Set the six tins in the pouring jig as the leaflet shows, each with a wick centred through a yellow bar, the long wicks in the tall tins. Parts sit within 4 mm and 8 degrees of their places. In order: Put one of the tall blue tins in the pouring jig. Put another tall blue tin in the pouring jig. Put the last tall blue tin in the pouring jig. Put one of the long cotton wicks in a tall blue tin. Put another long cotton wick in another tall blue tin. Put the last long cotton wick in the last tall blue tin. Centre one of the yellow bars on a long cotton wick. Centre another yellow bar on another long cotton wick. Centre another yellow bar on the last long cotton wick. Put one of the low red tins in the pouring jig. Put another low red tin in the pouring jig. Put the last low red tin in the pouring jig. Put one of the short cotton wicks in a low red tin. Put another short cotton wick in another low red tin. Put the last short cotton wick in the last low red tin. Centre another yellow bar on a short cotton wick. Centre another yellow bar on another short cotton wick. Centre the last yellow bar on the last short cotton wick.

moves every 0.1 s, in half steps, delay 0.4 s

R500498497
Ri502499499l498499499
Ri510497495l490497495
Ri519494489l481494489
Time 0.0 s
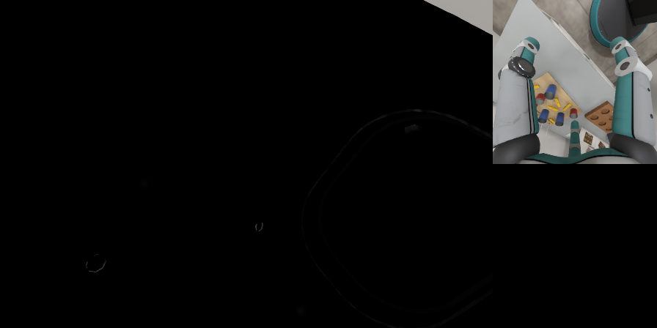C553 R517596259500600500433500574158t500410647i585472647m553573647r447573647l415472647e448472214

R497498497i518494489l482494489
Ri516495489l484495489
Ri512496491l488496491
Ri507498494l493498494
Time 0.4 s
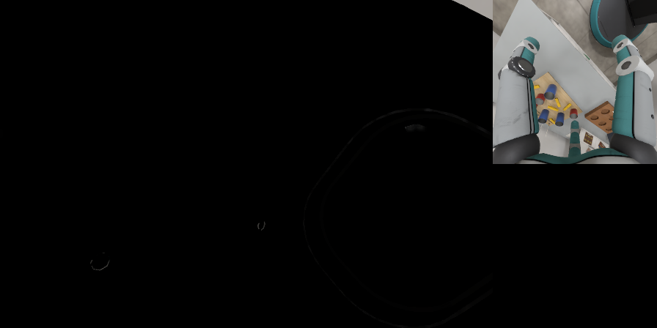C553 R517596259500600500433500574158t500410647i594469643m553573647r447573647l406469643e448473214

Ri504499496l496499496
hold
B503500501
B512502503
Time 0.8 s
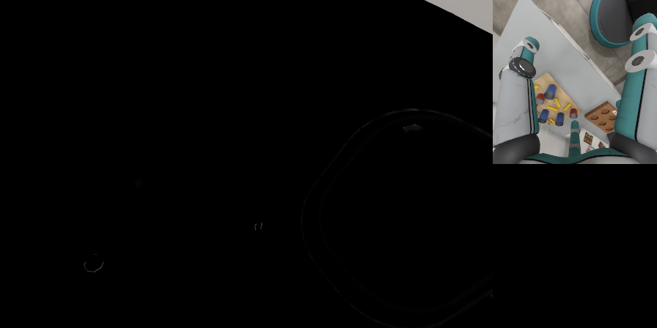C553 R517596259500600500433500574158t500410647i611464631m553573647r447573647l389464631e448472214

B523504506
B532505508
B539506510
B544507512
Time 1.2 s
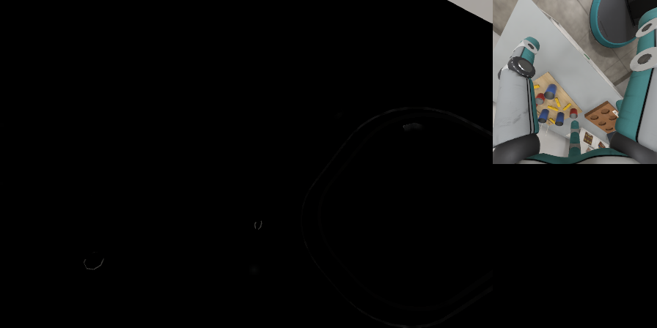C553 R517595261500600500433500574158t500410647i612464629m553573647r447573647l388464629e450472216

B544507512
B541506511
B535505509
B526504507
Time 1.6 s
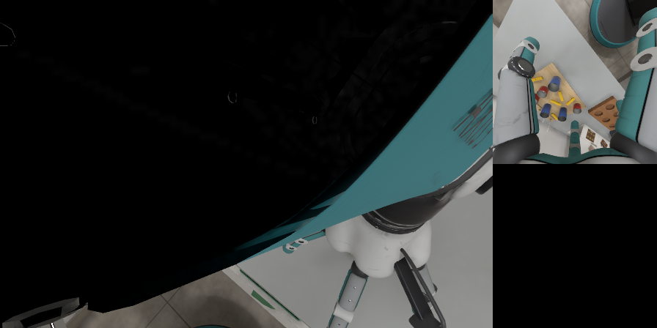C553 R525596277500600500431500572158t500410647i612464629m553573647r447573647l388464629e459472229

B515502504
hold
hold
hold
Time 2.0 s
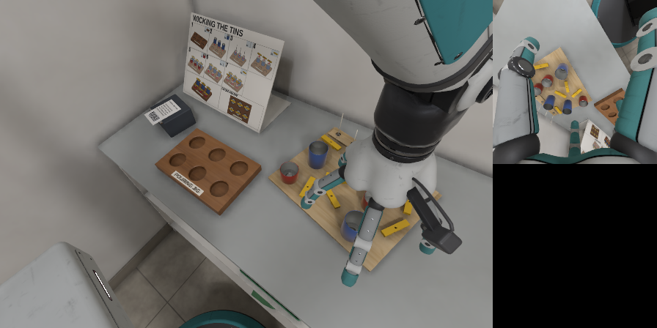C553 R533596293500600500429500570158t500410647i612464629m553573647r447573647l388464629e467472243

hold
hold
hold
hold
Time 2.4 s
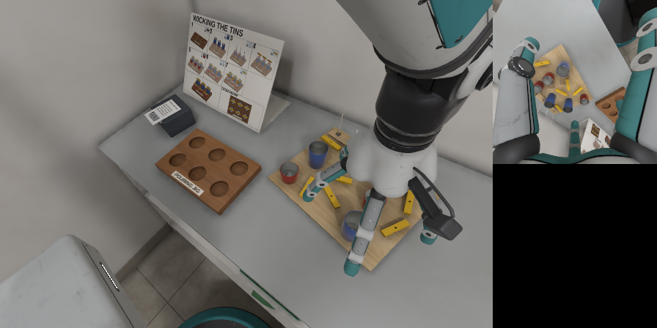C553 R533595293500600500429500570158t500410647i612464629m553573647r447573647l388464629e468472244

hold
R500502497
R500512497e501514502
R500526497e500528500
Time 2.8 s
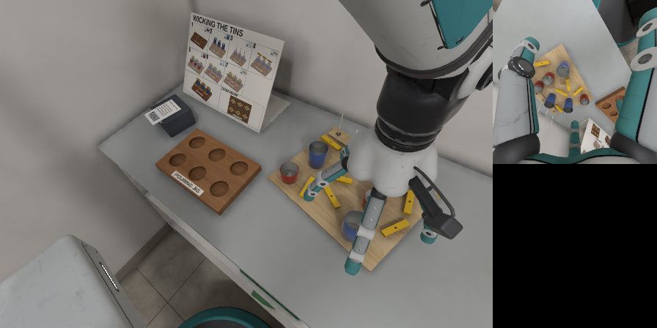C553 R533596294500600500429500570158t500410647i612464629m553573647r447573647l388464629e468472244

R499538498e500540500
R499548498e503544503
R499548498e503544503
R500544497e501542502
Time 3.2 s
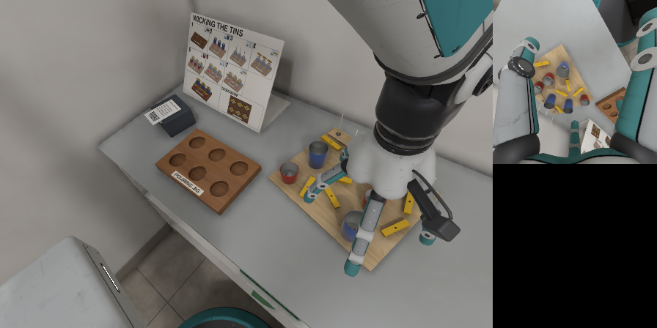C553 R533599294500600500429500570158t500410647i612464629m553573647r447573647l388464629e468475244

R499540496e500542500
R499538496e499542498
R499538498e500542500
R499536498e500540500
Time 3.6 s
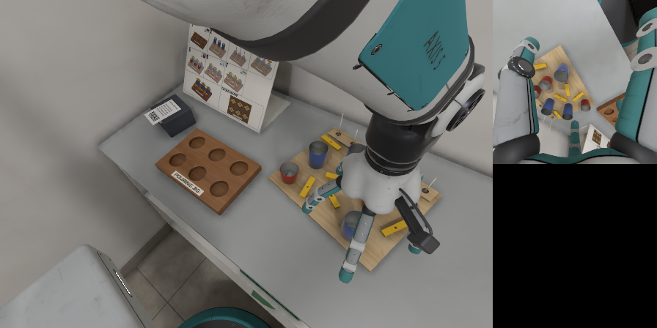C553 R533610294500600500429500570158t500410647i612464629m553573647r447573647l388464629e469485245

R500528497e495538497
R500512497e495524497
hold
hold
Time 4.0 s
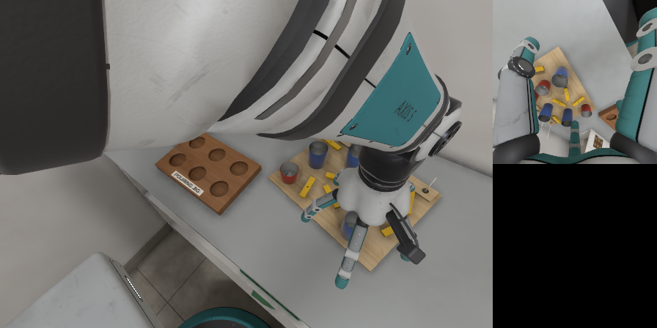C553 R533618294500600500429500570158t500410647i612464629m553573647r447573647l388464629e469494244

hold
hold
R498496520500510500500t500501500m499499500r501499500
R498496541500520500500t500505500m497496500r503496500
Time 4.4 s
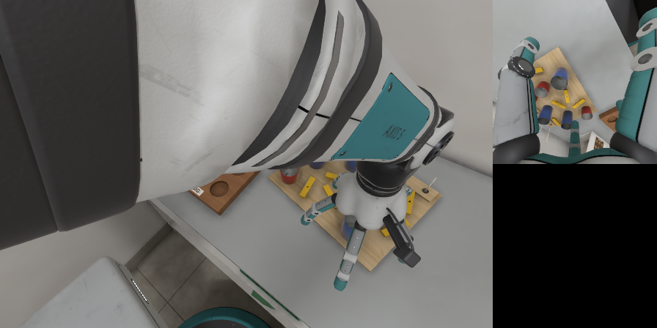C553 R533620294500600500429500570158t500410647i612464629m553573647r447573647l388464629e468497244

R497502558500528500500t500508500m495494500r505494500
R499508564500534500500t500510500m494492500r506492500
R499512567500536500500t500510500m494492500r506492500
R497514565502536499500t500508500m494491500r506491500
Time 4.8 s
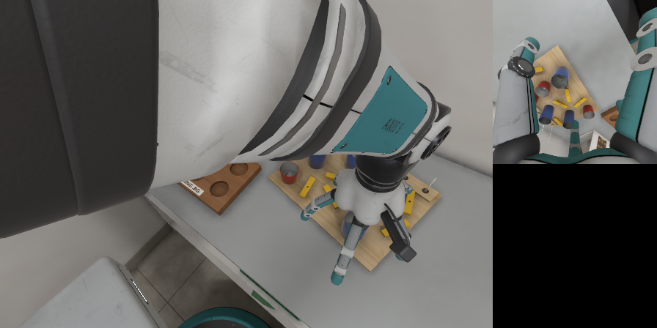C553 R533620298500600500434500575158t500412647i612464629m552571647r448571647l388464629e469498246

R496516564502536499500t500506500m494491500r506491500
R498516562503536500500t500505500m494491500r506491500
R499516564501536502500t500506500m494491500r506491500
R499516564500536500500t500507500m494491500r506491500
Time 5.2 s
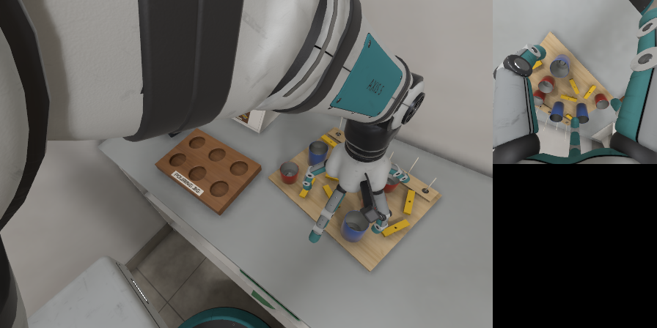C553 R533622313500600499456501590135t500424647i612464629m544561647r456561647l388464629e473502254

R497518565502536499500t500508500m493491500r507491500
R499518564502536499500t500508500m493491500r507491500
R499516564503536500500t500508500m493491500r507491500
R499516564503536500500t500508500m493491500r507491500
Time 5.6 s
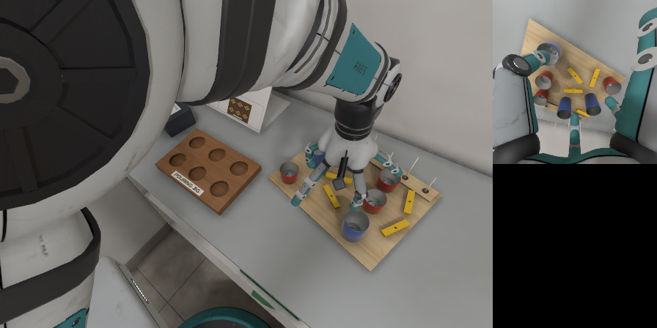C553 R532626327500600499482501598114t500431647i612464629m537551647r463551647l388464629e476508263

R499518564502538499500t500508500m493490500r507490500
R498518562500538500500t500509500m497495500r503495500
R498520562500536500500t500510500m497495500r503495500
R499522561502536499500t500511500
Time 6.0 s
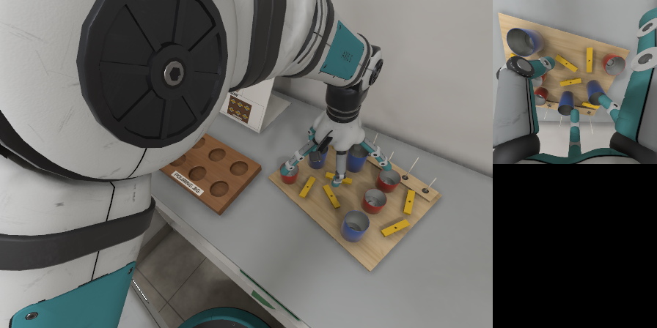C553 R532630342500600500510500600090t500441647i612464629m529540647r471540647l388464629e479515272

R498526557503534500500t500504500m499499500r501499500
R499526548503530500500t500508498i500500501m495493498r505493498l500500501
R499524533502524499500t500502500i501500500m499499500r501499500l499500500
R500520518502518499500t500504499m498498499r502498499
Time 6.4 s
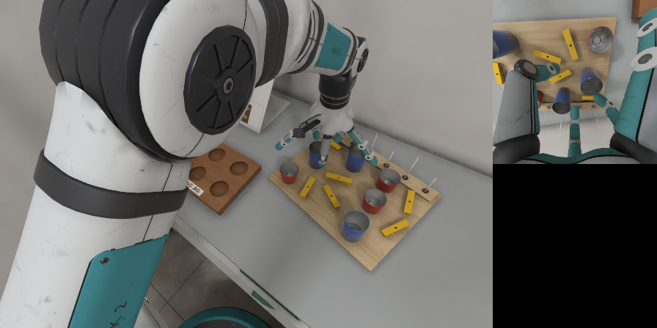C553 R531635356500600499537501593071t500453647i612464629m525534647r475534647l388464629e481524282

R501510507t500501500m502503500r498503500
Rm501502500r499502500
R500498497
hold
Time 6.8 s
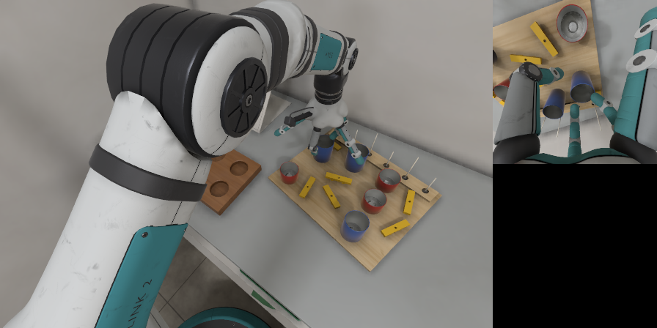C553 R531641365500600500554500584063t500458646i614463629m523531646r477531646l386463629e482532287

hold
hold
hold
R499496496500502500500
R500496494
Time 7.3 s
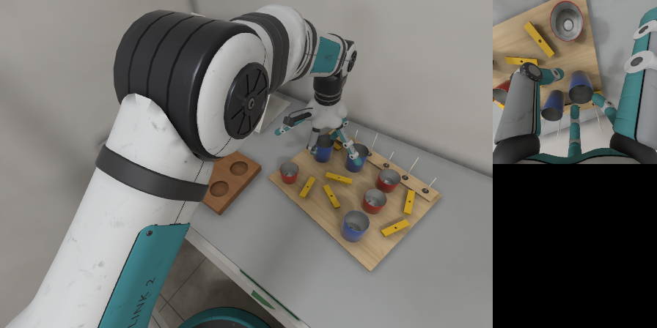C553 R531642365500600500555500584065t500459646i613464629m523532646r477532646l387464629e482533288

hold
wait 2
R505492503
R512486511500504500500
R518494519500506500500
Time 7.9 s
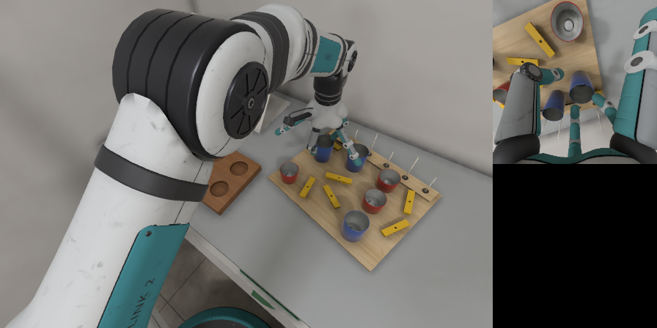C553 R531641365500600500555500583065t500459646i613464629m523532646r477532646l387464629e482532287

R520508517500506500500
R517512514500506500500
R511506509
R505502503503502500500
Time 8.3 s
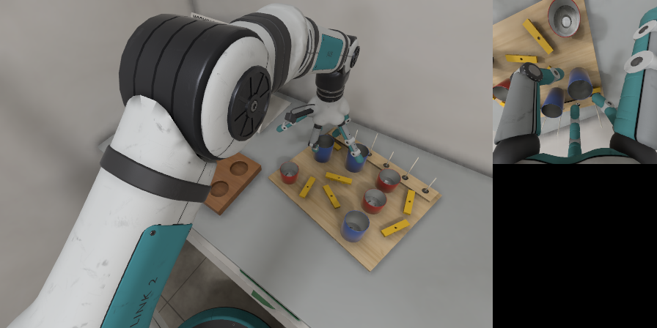C553 R534640367500600500557500582065t500459646i613464629m523532646r477532646l387464629e483535289

R503500500
hold
hold
hold
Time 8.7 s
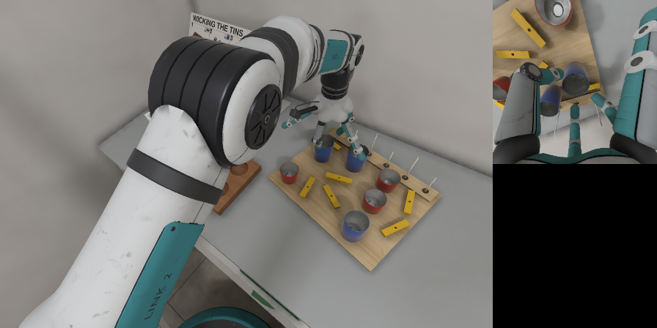C553 R536642370500600500560500580065t500459646i613464629m523532646r477532646l387464629e485540291

R499514498
R500530500
R500536500
R500530497
R499516496
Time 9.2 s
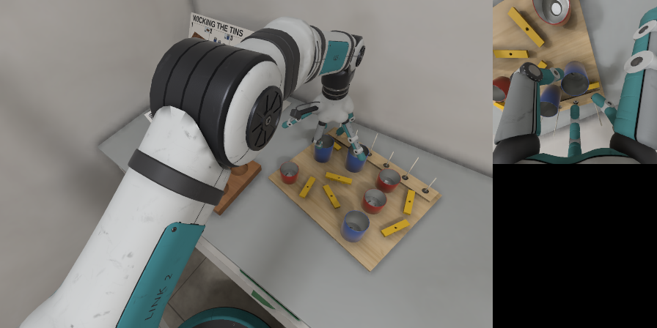C553 R536643370500600500560500580065t500459646i613464629m523532646r477532646l387464629e485541291

R499506496
hold
R500500497
hold
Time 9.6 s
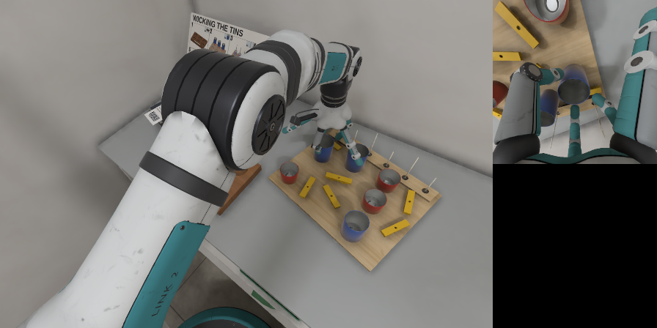C553 R536650371500600500560500580065t500459646i613464629m523532646r477532646l387464629e486544292

hold
Rm499499500r501499500
Rt500504500m497496500r503496500
Rt500508500m495493500r505493500
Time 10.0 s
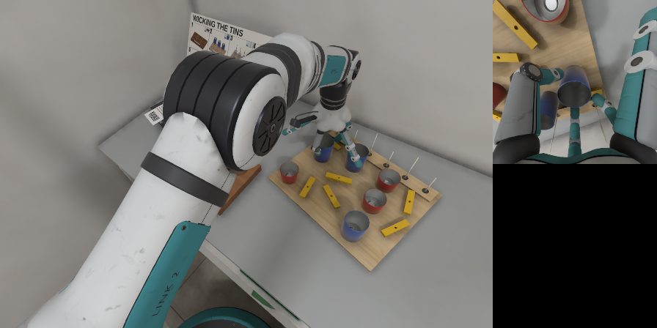C553 R536651371500600500560500580065t500459646i613464629m523532646r477532646l387464629e486544292

Rt500510500m494492500r506492500
Rt500506500m497496500r503496500
Rt500499500m500499500
Rt500502499i499500501m498498499r501498499l501500501
Rt500505498i495501504m497496498r503496498l505501504
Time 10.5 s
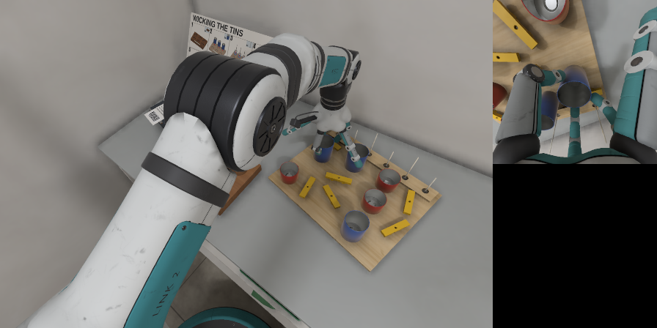C553 R536651371500600500560500580052t500466646i613464629m520527647r481527646l387464629e486544292

Ri493502506r502497498l507502506
Rt500506498m497496498r503497498
R497494497i494502505l506502505
R487480500499500498500i494502505l506502505
R470468505i494502505l506502505
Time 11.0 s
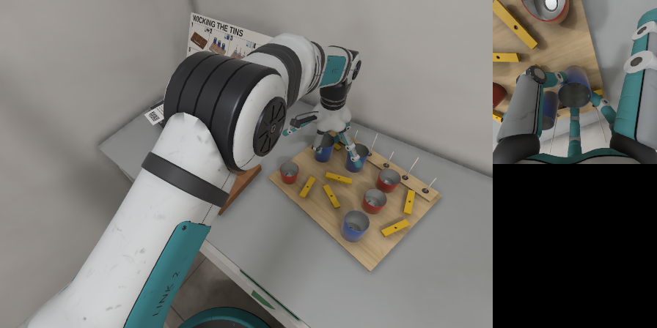C553 R536651371500600500560500580049t500466646i609465632m519526646r481526646l391465632e486544292

R441470511500498500500i495502504r502497499l505502504
R416478516500496500500i498501501l502501501
R402482517500496500500i500500499l500500499
R396484520500496500500
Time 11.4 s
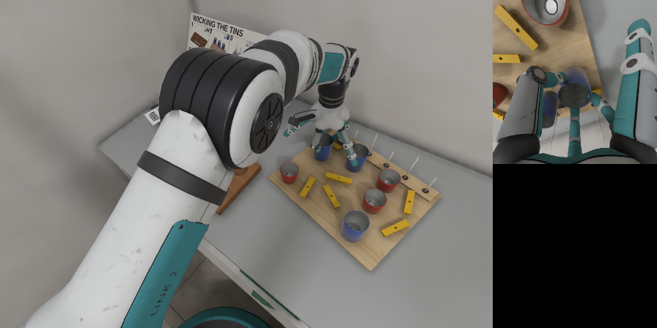C553 R533647371500600500560500580049t500467646i603467638m519526646r481526646l397467638e484542292

R393488519500496500500i497501502l503501502
R393490519500496503500i494502504l506502504
R395488518500496503500
R396488520500496500500
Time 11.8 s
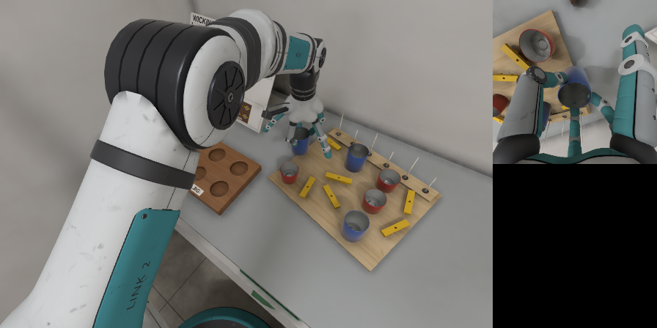C553 R513644375501600500558500582049t500467646i600468639m519526646r481526646l400468639e474534293

R395488521500496500500
R393490519501494502500
R393490519
R393488519500496500500
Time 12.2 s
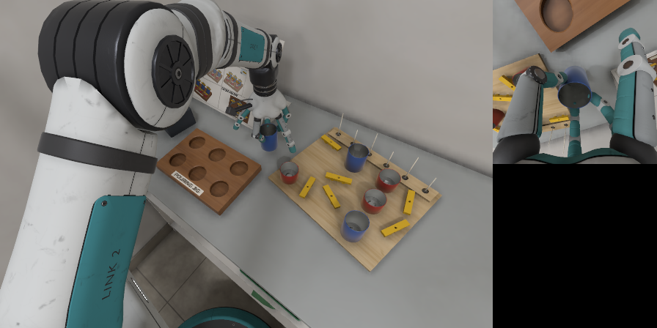C553 R490642380501600500555500583049t500467646i595469642m519526646r481526646l405469642e463530294

R393488519500496500500
R396490520501496502500
R401494519500496503500
R409498516498496501500
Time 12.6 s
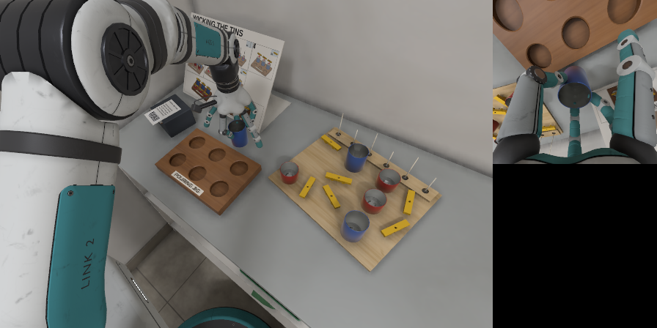C553 R467640385501600500552500585049t500467646i595469643m519526646r481526646l405469643e453528296

R422502513500496500500
R438506510
R460512505501498502500
R479514502
